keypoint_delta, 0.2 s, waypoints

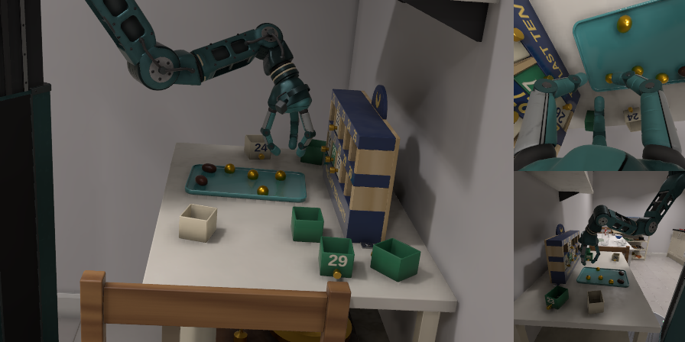R 110 486 1476, 9 100 1, -72 5 70, 44, tips 0 -30 153, 26 15 153, -26 15 153. Base. Camera 583, 2 35 94, 100 -7 0

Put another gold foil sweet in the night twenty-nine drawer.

R496526526485503510480497489t500501500i499499500m502499500 B500500500
